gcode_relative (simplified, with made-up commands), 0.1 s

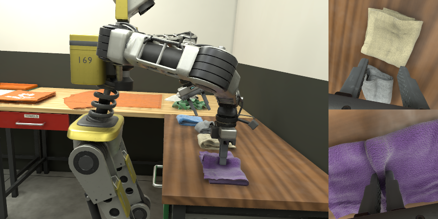R 393 -151 834, 0 0 -100, -5 -100 0, 9. L 356 107 942, 47 0 -88, -88 0 -47, 46. Base. Camera 173 -966 1184, 2 97 -22, 100 -1 5

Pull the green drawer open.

T1 G91 G1 X0.6 Y0.7 Z11.4 A0.0 B0.0 C0.0 S5.0
